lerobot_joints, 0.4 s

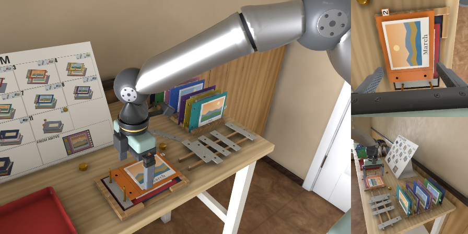R joints -36 47 8 75 -7 58 -44, 511 417 47, 0 0 -100, -100 1 0, 110. Torso joints 450. Camera 51 685 536, 65 -54 -53, -61 -79 6
{"j1.pos": -36.4, "j2.pos": 47.4, "j3.pos": 8.5, "j4.pos": 75.3, "j5.pos": -7.3, "j6.pos": 57.7, "j7.pos": -43.6, "grip.pos": 100, "t1.pos": 449.8}

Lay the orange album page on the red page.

{"j1.pos": -36.5, "j2.pos": 48.5, "j3.pos": 8.5, "j4.pos": 75.6, "j5.pos": -7.6, "j6.pos": 56.3, "j7.pos": -43.8, "grip.pos": 89, "t1.pos": 449.8}
